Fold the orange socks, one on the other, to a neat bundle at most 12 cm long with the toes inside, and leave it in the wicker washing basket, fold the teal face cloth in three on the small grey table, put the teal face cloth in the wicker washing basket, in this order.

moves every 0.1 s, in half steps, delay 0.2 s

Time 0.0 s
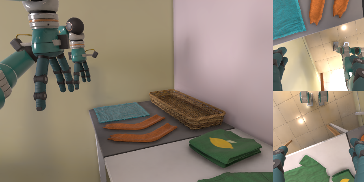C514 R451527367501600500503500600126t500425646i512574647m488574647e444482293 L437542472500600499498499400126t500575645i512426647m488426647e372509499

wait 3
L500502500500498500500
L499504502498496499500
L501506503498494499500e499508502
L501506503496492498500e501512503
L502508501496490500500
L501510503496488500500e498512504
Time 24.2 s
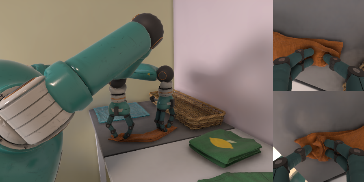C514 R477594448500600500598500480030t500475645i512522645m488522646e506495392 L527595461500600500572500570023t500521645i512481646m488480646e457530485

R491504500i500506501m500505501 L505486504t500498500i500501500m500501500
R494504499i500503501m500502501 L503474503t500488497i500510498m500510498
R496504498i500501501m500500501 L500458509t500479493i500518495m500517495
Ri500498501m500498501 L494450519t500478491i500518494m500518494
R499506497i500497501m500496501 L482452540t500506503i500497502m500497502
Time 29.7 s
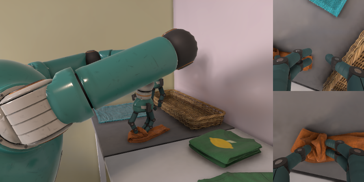C514 R499590449489599513584503554030t500476646i512523647m488523647e523506374 L518577484500600500572500570028t500523646i512478647m488479647e445521498

R495492498502500495500
R495478498501500494500
R496464494e493472492
R503452484501494498500e498470475 L497500497
R514448469501484498500e506474459 L497500492
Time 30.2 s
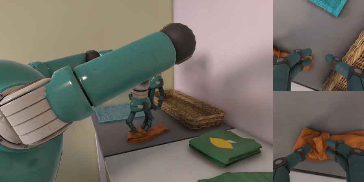C514 R497587448494599514585497553030t500476646i512523647m488523647e522502374 L518577484500600500572500570028t500523646i512478647m488479647e445521498

R527454446500474496500e514478436 L493498486500498500500
R538462427500464496500e517482418 L491498481
R541472415500458496500 L490500478500498500500
R541474413499456493500 L492500474
R537478418496452494500 L500504467499498502500
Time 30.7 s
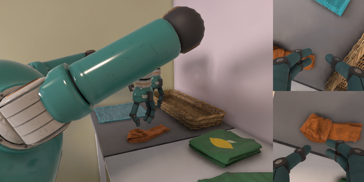C514 R501576439495599514576494565030t500476646i512523647m488523647e524496360 L517577482500600500571500570028t500523646i512478647m488479647e444520499

R532482425494448495500 L506510459
R525488430492446494500 L511514452
R521488435490444493500e496498454 L515516448
R520488441490446493500e494494460 L517516448
R518490447490450493500 L515514452
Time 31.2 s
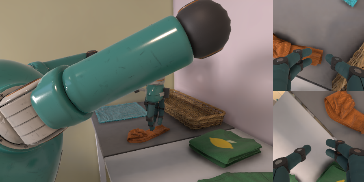C514 R512570415496600508535494593030t500476646i512523647m488523647e527497338 L517579471499600500570500571028t500523646i512478647m488479647e447521496

R515492458494462495500 L512510464
R509496471495474496500 L508508477
R504498486 L504504491
L501502498
hold
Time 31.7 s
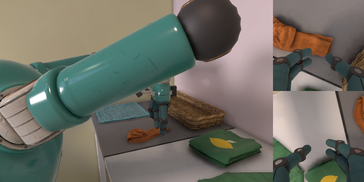C514 R516567402500600500496500600030t500476646i512523647m488523647e526497329 L521582460499600500570501571028t500523646i512478647m488479647e453523490

hold
L500502500
L500508500
L501518503501504498500
L501530503501508498500
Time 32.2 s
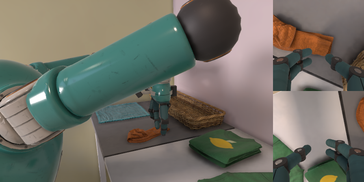C514 R516567402500600500495500600030t500476646i512523647m488523647e526497329 L521583460499600500570500571028t500523646i512478647m488479647e453523490

L500538504500512500500
L500542504500512500500
L502540505498512499500
L503532503498510499500
L502524501501506498500
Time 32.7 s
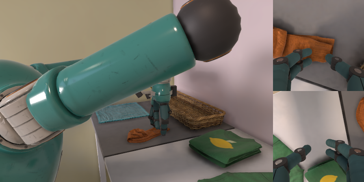C514 R516567402500600500495500600030t500476646i512523647m488523647e526497329 L521592461500600500576500565028t500523646i512478647m488479647e453527491

L500512500
Lm500499500
hold
Li500499501
Lt500496500i500503501m500503501
L498508499t500495500i500504501
L496508498m500504500
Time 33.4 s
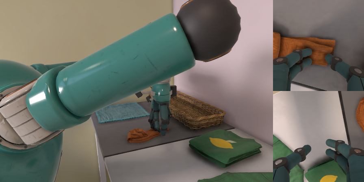C514 R516567402500600500495500600030t500476646i512523647m488523647e526497329 L521595461501600500579499562027t500523645i512478646m488479646e453530491

L495508498t500495500i500505500m500505500
L495508498t500495500i500505500m500505500
L495508498t500495500i500505500
L495506498t500495500i500504500m500504500
L495506498t500496500i500504500m500504500
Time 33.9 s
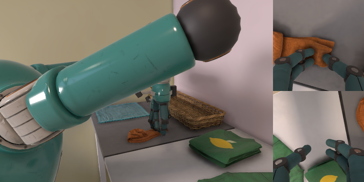C514 R516567402500600500495500600030t500476646i512523647m488523647e526497329 L520595461501600500579499562016t500517645i512484646m488484646e452530491

L495508498i500504500m500504500
L495508498t500496498i500502499m500502499
L495508498t500487494i500508497m500508497
L495508498499500502500t500479489i500514494m500514494
Lt500479489i500515494m500515494
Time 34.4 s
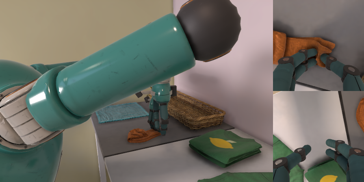C514 R516567402500600500495500600030t500476646i512523647m488523647e526497329 L519595460501600500579499562006t500512645i512489646m488490646e452529492

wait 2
Lm500513494
hold
L500500500500500500500
L495494498500502500500
L489486495502504501500
L481472489503508499500
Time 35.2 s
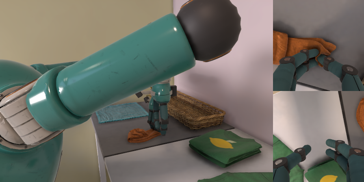C514 R516567402500600500495500600030t500476646i512523647m488523647e526497329 L519595459501600500579499561000t500506643i512492645m488493645e452530492

L472458485502512496500
L461456480502516495500
L452462476502518495500
L447472472502520495500
L443484470504522495500
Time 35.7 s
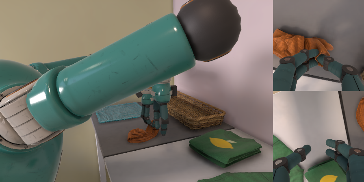C514 R516567402500600500495500600030t500476646i512523647m488523647e526497329 L511586455504600502585496552000t500506643i512492645m488493645e448525496

L442496469505522494500
L443506472503520493500
L448514474502516496500
L459518479501510498500
L474516484500506504500t500491495i500506497m500506497
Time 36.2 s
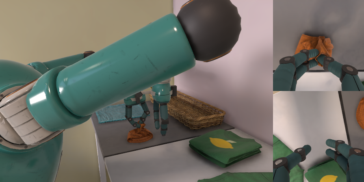C514 R516567402500600500495500600030t500476646i512523647m488523647e526497329 L496584447511599504593488535000t500506643i512492645m488493645e442521501

L488510492497502512500t500507500i500494500m500493500
L501504498494500517500t500518503i500485502m500484502
L508500501494500519500t500520503i500483502m500483502
L512498503493500521500
L511498505493500521500t500506501i500494501m500494501
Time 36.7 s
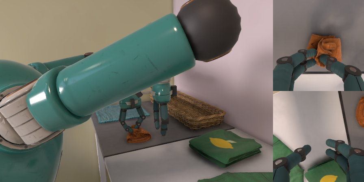C514 R516567402500600500495500600030t500476646i512523647m488523647e526497329 L492587445503600501595497532014t500515644i512485645m488484645e442523501

L512498503493500521500m500498500
L512498503493500521500
L510498502494500519500
L509498504494500519500
L507500503494500519500
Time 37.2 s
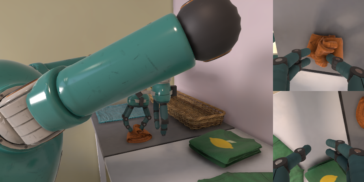C514 R516567402500600500495500600030t500476646i512523647m488523647e526497329 L494586446483598494593518531033t500525646i512476647m488476646e447525497

L502500501494500517500
L486496496496500514500
L471492491498500510500
L457490487
L450490484e480486520
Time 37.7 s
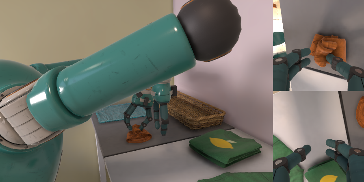C514 R516567402500600500495500600030t500476646i512523647m488523647e526497329 L494585445469595490590533530033t500525646i512476647m488476646e450527494

L447494482
L447500482
L448506483501500498500
L454500486502500496500t500504500i500497500m500497500
L468484488503500488500t500512500i500488500m500488500
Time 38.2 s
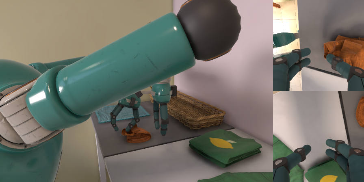C514 R516567402500600500495500600030t500476646i512523647m488523647e526497329 L479584441468594489589534530033t500525646i512476647m488476646e446525498

L488468497503498479500t500520500i500480500m500480500
L519464511501498474500t500525499i500474499m500474500
L547468523497498472500
L567478532492498470500i500488499
L574490536490498469500t500505500
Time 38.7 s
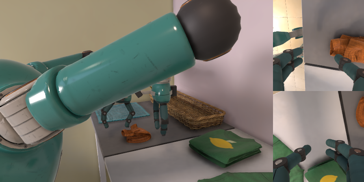C514 R516567402500600500495500600030t500476646i512523647m488523647e526497329 L477578440484598491593518531075t500546646i512455647m488454647e440521503

L561496530491498476500
L541498521494500484500
L520500509497500492500
L505500502
hold
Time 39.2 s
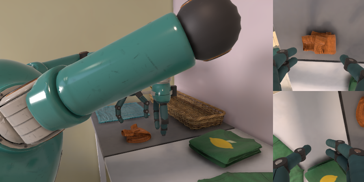C514 R516567402500600500495500600030t500476646i512523647m488523647e526497329 L492576447504599484595501532090t500554645i512447646m488447647e435522507

hold
L499500497500500509500
L497502497502502519500
L496506494505504533500
L495508491507506543500
L495514491506506545500
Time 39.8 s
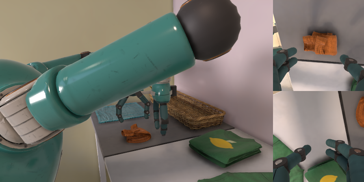C514 R516567402500600500495500600030t500476646i512523647m488523647e526497329 L492576447496599485595509531091t500555646i512447646m488447647e437522505

L494518493502504538500
L495518496501502527500
L497516497500500515500
L498510499499500506500
L500504500499500502500
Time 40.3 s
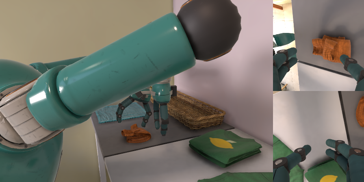C514 R516567402500600500495500600030t500476646i512523647m488523647e526497329 L490580446463592488588539528091t500555646i512447646m488447647e450525494

hold
hold
L498502499
L496506500
L490508498
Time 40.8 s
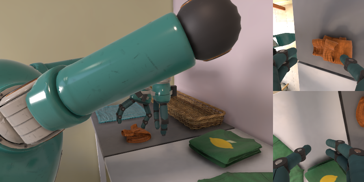C514 R516567402500600500495500600030t500476646i512523647m488523647e526497329 L490581445461591488587541528091t500555646i512447646m488447647e450526493

L483506494
L475502493
L470496493
L467490491e484486515
L466486489
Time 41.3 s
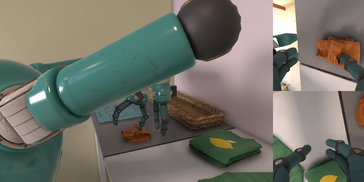C514 R516567402500600500495500600030t500476646i512523647m488523647e526497329 L486582444461591488587540528091t500555646i512447646m488447647e449527495

L462488487
L458492485
L454500486
L452504485
L456498486500500496500
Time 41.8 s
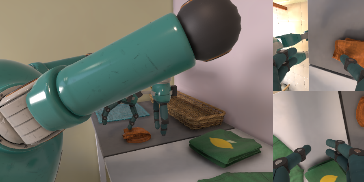C514 R516567402500600500495500600030t500476646i512523647m488523647e526497329 L475579441462592488587540528091t500555646i512447646m488447647e445524499

L466488489502500490500
L489478500502500481500
L517472510501498474500
L549480522498498471500
L574492531495496467500
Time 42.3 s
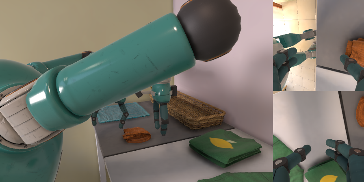C514 R516567402500600500495500600030t500476646i512523647m488523647e526497329 L468577439472595489591530529091t500555646i512447646m488447647e439521503

L583500535493496466500
L579502534494496469500
L561502525496498476500
L538502517498498484500
L518500508500500491500
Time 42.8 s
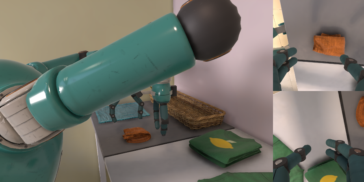C514 R516567402500600500495500600030t500476646i512523647m488523647e526497329 L486575446498599485595507531091t500555646i512447646m488447647e434521507

L505500502e497492501
hold
hold
hold
hold
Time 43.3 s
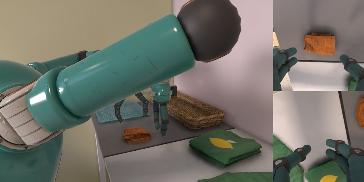C514 R516567402500600500495500600030t500476646i512523647m488523647e526497329 L491575449506598484595500532091t500555646i512447646m488447647e433521508

L501510498496498498500
L502522496490498498500
L503536497485500495500
L504546495483500494500
L503552493485500495500
L504554491488500497500
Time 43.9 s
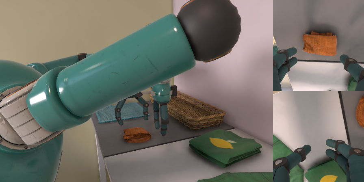C514 R516567402500600500495500600030t500476646i512523647m488523647e526497329 L492580448508597477595500532091t500555646i512447646m488447647e431525509

L504548491493500497500
L503538493495500498500t500494500i500505500m500504500
L502524496t500486500i500513500m500512500
L501512498t500487500m500512500
Li500513500m500512500
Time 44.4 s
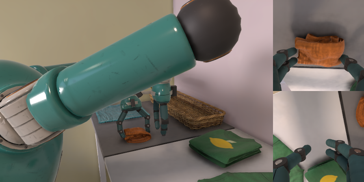C514 R516567402500600500495500600030t500476646i512523647m488523647e526497329 L493592445511594468595500532089t500554646i512448646m488447647e429534511

L498502499i500512500m500512500
Lt500497500i500512500m500512500
Lt500495500i500512500m500512500
Lt500489500i500512500m500512500
Lt500488500i500511500m500512500
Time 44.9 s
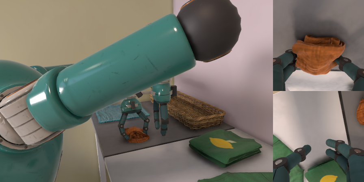C514 R516567402500600500495500600030t500476646i512523647m488523647e526497329 L493594445511594468595500532061t500542646i512464646m488463647e429535511

Lt500488500i500505500m500505500
Lt500488500i500504500m500505500
Lt500491498i500507498m500507498
Lt500484495i500515496m500515496
Lt500479491i500520493m500520493
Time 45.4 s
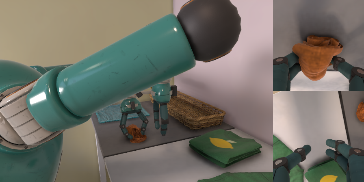C514 R516567402500600500495500600030t500476646i512523647m488523647e526497329 L493594445511594468595500532035t500529646i512478647m488477647e429535511

Lt500485494i500514496m500514496
Lt500492497i500508498m500508498
Lt500497500i500504500m500504500
Lt500503501i500499501m500499501
Lt500506502i500497502m500498501
